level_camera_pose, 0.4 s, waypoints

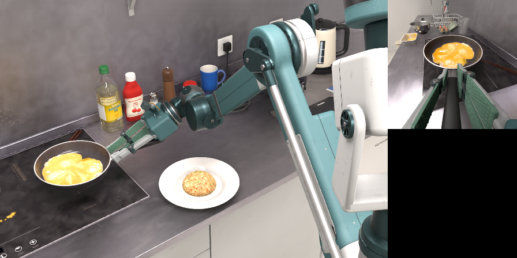R -286 953 1309, -82 49 -28, -33 0 95, 27. Camera 1081, -2 55 83, 100 4 0
R429738577418549472467500595027

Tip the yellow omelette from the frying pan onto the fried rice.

R443736579418549471467500594000
